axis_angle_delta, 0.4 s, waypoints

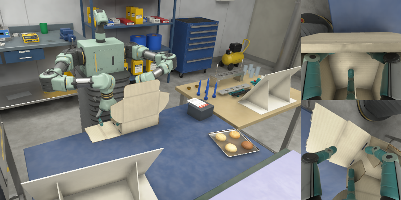R 518 -147 54, 1 6 -100, 0 100 6, 80, tips 0 -48 147, 41 25 146, -40 25 146. L 515 56 17, -1 0 -100, 88 48 -1, 80, tips 0 48 147, 41 -24 147, -43 -24 146. Base. Camera 1528 -531 764, -75 47 -47, 51 86 4

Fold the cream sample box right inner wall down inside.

right position: -2.5 -6.1 -0.1; rotation: 0.12 -0.75 0.65 27.1; gripper: 8.0; thumb: 0.0 0.0 0.0; index: 0.0 -0.1 0.0; middle: -0.1 -0.1 0.0
left position: 0.0 -0.1 -0.9; rotation: 0.09 -0.93 0.35 0.4; gripper: 8.3; thumb: 0.0 0.0 0.0; index: -0.2 -0.1 0.1; middle: -0.5 -0.2 0.2
